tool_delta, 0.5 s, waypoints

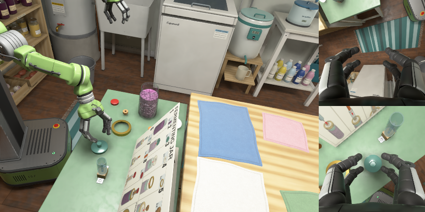R -164 710 595, 31 90 -32, -72 0 -70, 44, tips 18 -30 146, 18 30 146, -18 30 146, -18 -30 146. L -164 471 1187, 24 97 -6, -88 25 40, 60, tips 18 38 147, 18 -37 146, -18 -37 146, -18 37 146. Base. Camera 802, 7 66 74, 99 -11 0

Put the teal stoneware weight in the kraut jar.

R489502543500500500484t500509499i500491499m500491499r500509499 L500500500500500500501i500500500m500500500r500500500
